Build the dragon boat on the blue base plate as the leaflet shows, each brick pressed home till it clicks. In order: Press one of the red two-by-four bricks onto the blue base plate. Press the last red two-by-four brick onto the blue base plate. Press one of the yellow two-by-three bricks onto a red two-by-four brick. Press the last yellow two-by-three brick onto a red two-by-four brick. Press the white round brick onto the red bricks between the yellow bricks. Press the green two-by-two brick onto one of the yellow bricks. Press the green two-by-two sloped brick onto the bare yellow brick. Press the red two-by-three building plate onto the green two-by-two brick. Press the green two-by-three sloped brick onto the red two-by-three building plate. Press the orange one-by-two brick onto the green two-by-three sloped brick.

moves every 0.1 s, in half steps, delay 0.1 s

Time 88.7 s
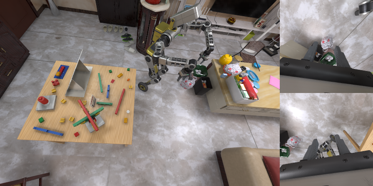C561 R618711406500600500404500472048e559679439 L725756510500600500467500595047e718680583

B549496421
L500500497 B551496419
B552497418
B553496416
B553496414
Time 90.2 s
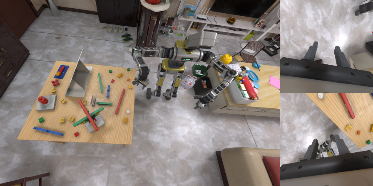C561 R522712385500600500422500562048e514679452 L668756358500600500558500581047e724681407

B553496415
B552496417
B550496419
B549496422
B548497424
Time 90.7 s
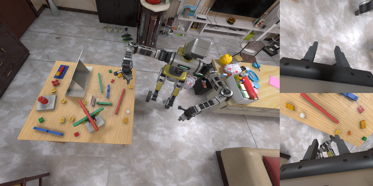C561 R491712399500600500445500583048e505679465 L622757328500600500580500560047e690681357

B546497426
B544497428
R500500500 B542497431
L501500502 B541498435
B539498439
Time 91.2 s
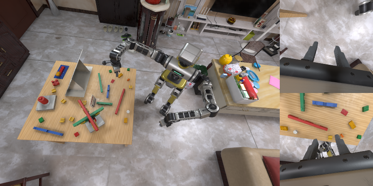C561 R470712418500600500469500595048e500679478 L577756315500600500593500536047e649681324

B537498442
B534498445
B532499449
B529499453
L502500499 B527499457
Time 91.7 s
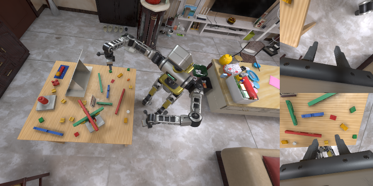C561 R457712435500600500489500599048e499679488 L541757313500600500599500516047e612681307

R500500500 B524499461
B521499466
B519499470
R502500499 B516500475
B513500479
